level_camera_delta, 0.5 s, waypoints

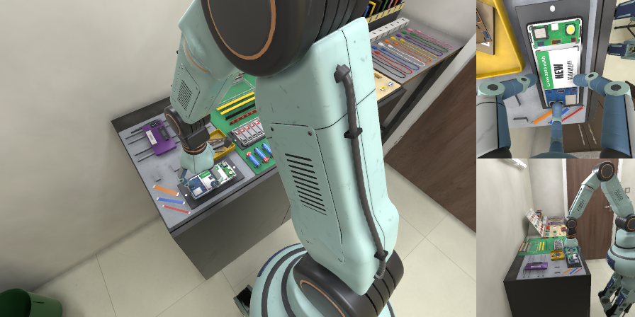R -108 604 352, 0 100 -2, -3 -2 -100, 61, tips 0 -41 144, 34 20 142, -29 20 143. Camera 643, 0 82 57, 100 0 0

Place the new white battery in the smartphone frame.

R447502496501532499484t500514489i503502502m510491489
